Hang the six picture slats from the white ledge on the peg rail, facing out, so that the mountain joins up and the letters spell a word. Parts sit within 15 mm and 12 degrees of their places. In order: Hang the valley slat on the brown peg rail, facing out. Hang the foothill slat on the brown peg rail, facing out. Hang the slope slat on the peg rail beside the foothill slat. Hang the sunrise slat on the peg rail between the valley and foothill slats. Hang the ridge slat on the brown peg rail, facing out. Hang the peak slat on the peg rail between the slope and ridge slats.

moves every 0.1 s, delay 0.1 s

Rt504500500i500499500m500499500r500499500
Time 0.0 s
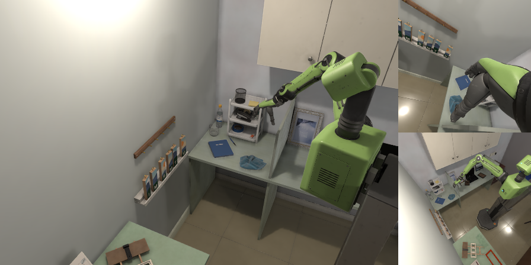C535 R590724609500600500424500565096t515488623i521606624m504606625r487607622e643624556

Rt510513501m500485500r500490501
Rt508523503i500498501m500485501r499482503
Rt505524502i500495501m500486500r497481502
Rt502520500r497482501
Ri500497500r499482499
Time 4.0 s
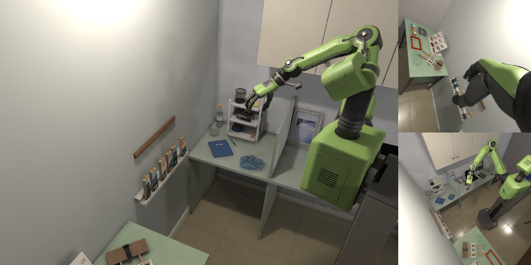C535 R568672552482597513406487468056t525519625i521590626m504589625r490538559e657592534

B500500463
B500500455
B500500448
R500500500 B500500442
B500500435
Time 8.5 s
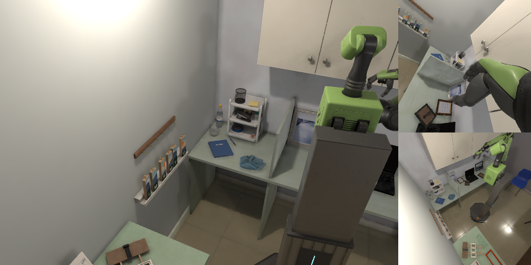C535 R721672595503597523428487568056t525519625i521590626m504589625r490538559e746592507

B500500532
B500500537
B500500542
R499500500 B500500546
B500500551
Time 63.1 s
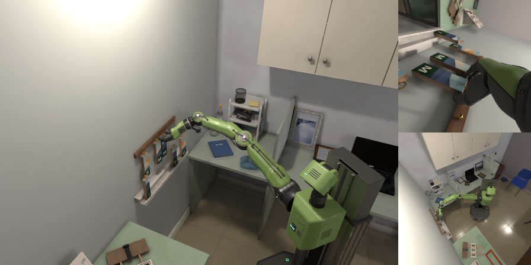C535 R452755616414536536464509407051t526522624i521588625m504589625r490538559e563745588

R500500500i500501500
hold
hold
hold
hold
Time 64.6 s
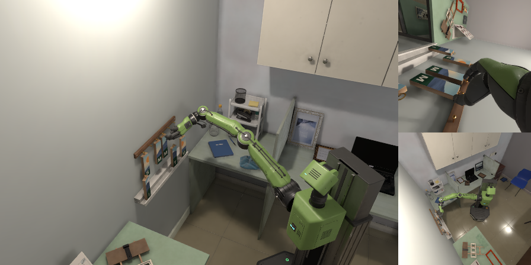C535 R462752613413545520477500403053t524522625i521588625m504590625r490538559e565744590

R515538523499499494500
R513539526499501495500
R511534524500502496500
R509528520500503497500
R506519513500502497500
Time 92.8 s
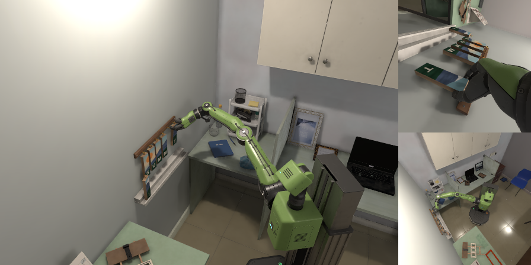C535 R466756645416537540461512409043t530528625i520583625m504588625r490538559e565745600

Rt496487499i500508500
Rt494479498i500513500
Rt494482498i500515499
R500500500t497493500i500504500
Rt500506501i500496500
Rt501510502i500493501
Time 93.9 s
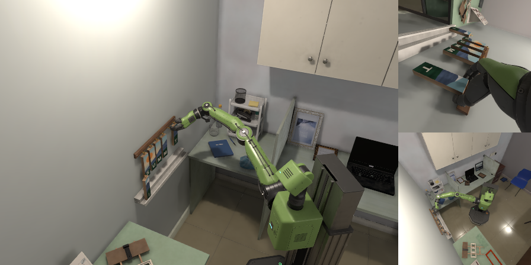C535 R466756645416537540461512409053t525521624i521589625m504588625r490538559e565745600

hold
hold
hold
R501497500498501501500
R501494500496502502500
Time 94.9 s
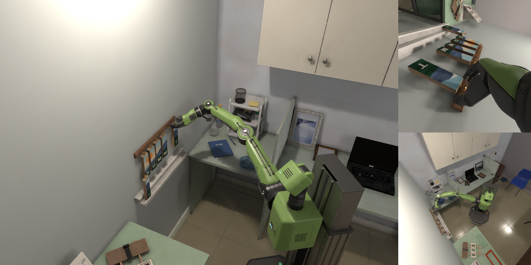C535 R468751644416538538460504408053t525521624i521589625m504588625r490538559e567745601

R518501485493491495500
R510510478493491491500
R500519471494491488500
R489525465496493486500
R482529463498495486500
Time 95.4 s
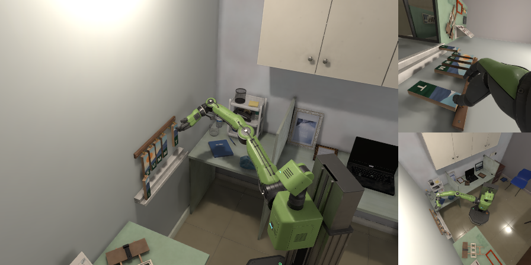C535 R474754634417552520475497403053t525521624i521589625m504588625r490538559e567744600

R478531465499498487500
R476532468501500488500
R477529473502502490500
R480523478502503493500
R486516486502503496500
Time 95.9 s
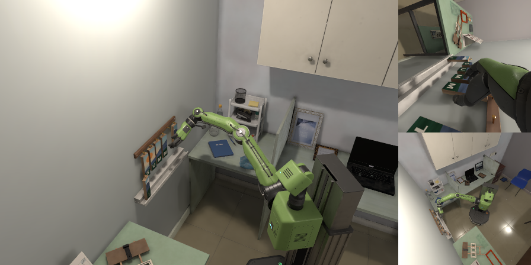C535 R464771617431570518477502403053t525521624i521589625m504588625r490538559e560741596

R492510492501502498500
R497505496
hold
hold
hold
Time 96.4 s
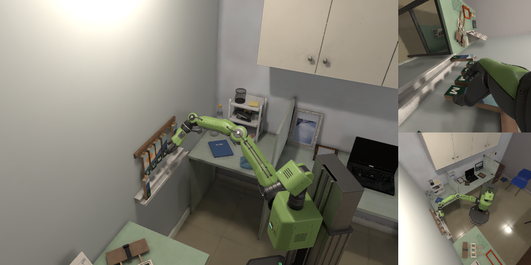C535 R459776613434573521474504403053t525521624i521589625m504588625r490538559e557740594

hold
hold
hold
B498500503
B494500514
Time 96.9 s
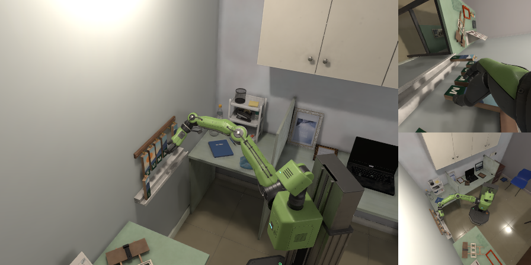C535 R460776613434573521475504403053t525521624i521589625m504588625r490538559e558740594

B486500530
R500499498 B479499545
R500499497501500500500 B473499554
B470499558
B469499561
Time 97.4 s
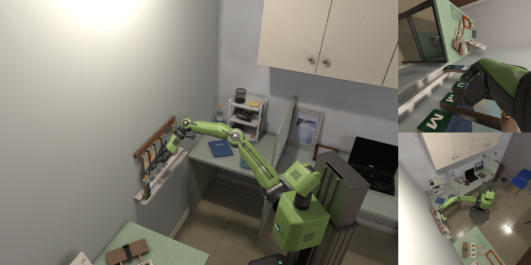C535 R451776590432573511489505401053t525521624i521589625m504588625r490538559e551740585

R500500500500500500500 B471499560
B474499555
B479500544
B486500529
R500500502 B494500513
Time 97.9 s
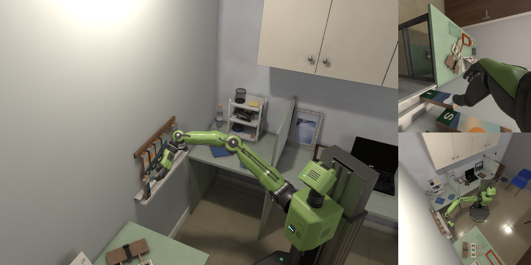C535 R448776554431573496511505401053t525521624i521589625m504588625r490538559e546740571

R500500502
hold
hold
hold
hold
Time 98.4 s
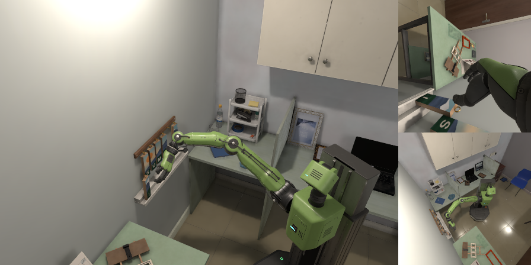C535 R448776553432573495512505401053t525521624i521589625m504588625r490538559e546740571

hold
R500500500
hold
hold
R498501500500502499500
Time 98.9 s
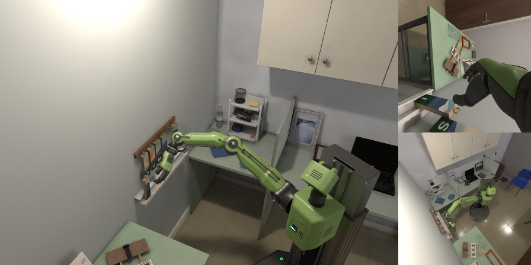C535 R448776552431573495513505401053t525521624i521589625m504588625r490538559e546740571

R496502501499504498500
R493503502499508497500e497500496
R489504504499512497500
R484507506498517496500
R481506507497520496500
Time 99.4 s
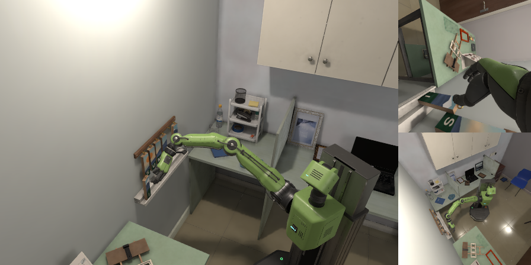C535 R444778554435576503499503400053t525521624i521589625m504588625r490538559e544740569

R480509508498520497500
R480511508499517499500
R481514507501513502500
R484515506503508504500
R489512504504504504500
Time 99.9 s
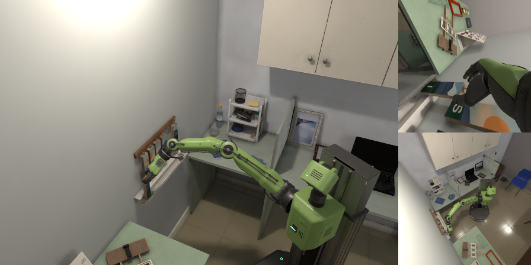C535 R434784559440577521469501405053t525521624i521589625m504588625r490538559e540742564

R493508502504501504500
R496504501
R499501501501500501500
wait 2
Rt500503500i500495500
Rt499510501
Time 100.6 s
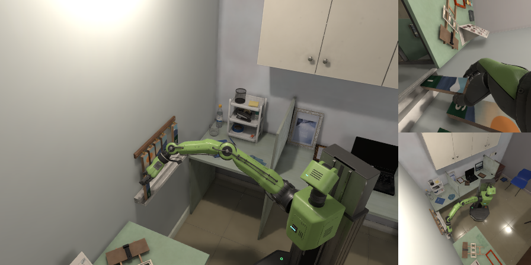C535 R432787560437573525467504406053t525521624i521589625m504588625r490538559e539744563

hold
Rt499507500
Rt500506499
Rt500507498i499497500
Rt500508497i499495500
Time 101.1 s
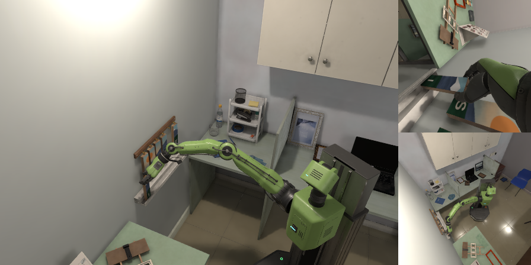C535 R432787560437573525467504406044t524528625i521586625m504588625r490538559e539744564

Ri499493500
Rt500507497i500491500
Rt500509496i500489499
hold
hold
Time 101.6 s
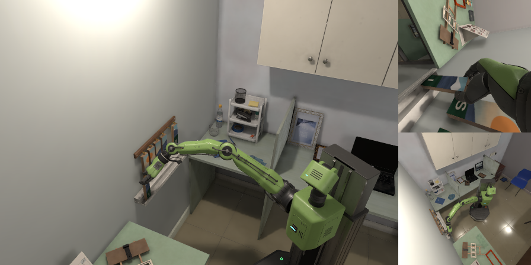C535 R432787560437573525467504406042t524530624i521586625m504588625r490538559e539744564

R501494499499501499500
R501488499498501499500
R503482499497501498500
R507480497497500497500
R514481494496496494500
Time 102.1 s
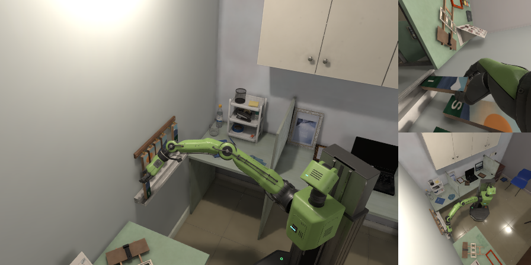C535 R432783560439575524466502406042t524530623i521585625m504588625r490538559e539743563

R522482492495492492500
R529477498496488493500
R533472507498484495500
R533469520500483500500
R530469532501484505500
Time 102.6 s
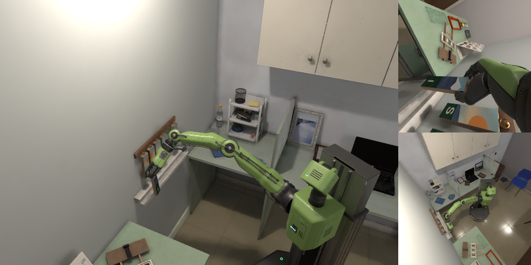C535 R444771558444583509482499402042t524530623i521585625m504588625r490538559e542740564

R527470540500487509500
R525473543500490511500
R523477540500492511500
R520481534500495510500
R514487523500497508500
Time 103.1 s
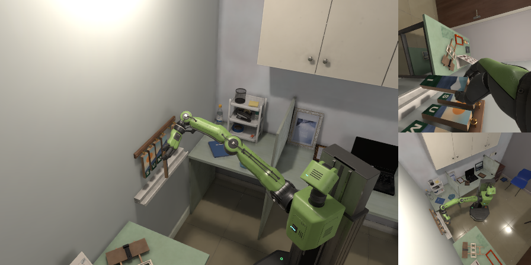C535 R458756577432573496505499400042t524530623i521585625m504588625r490538559e547741573

R508492514500498505500
R504497506
R501499502
hold
hold
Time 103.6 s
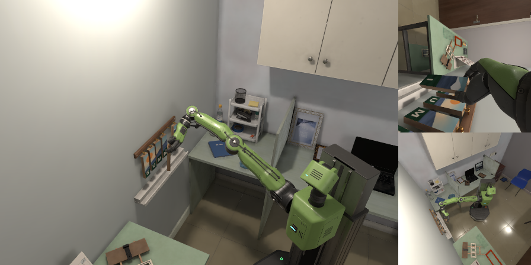C535 R462752584426567493508499400042t524530623i521585625m504588625r490538559e548742575

hold
hold
R500499499
hold
R500499499
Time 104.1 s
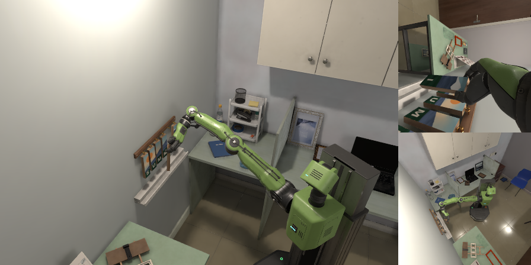C535 R461752584426567494508499400042t524530623i521585625m504588625r490538559e548742575

hold
hold
B500500499
B500500489
B500500471
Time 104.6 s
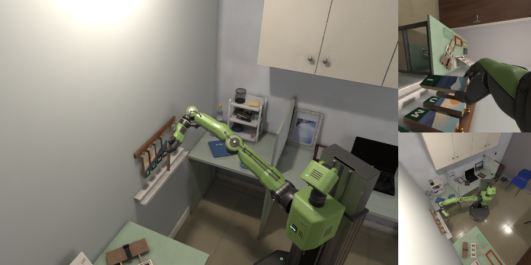C535 R462752584426567494508499400042t524530623i521585625m504588625r490538559e549742576

R501499502 B500500453
R502499503 B500500443
R502499502 B500500443
R501499500500500501500 B500500451
R500499499 B500500468
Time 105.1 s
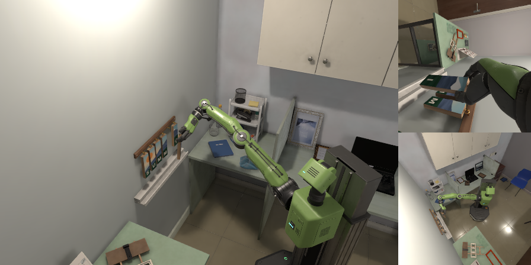C535 R478752612426567505492499400042t524530623i521585625m504588625r490538559e562742590

R499500498500500500500
R498500497
hold
hold
hold
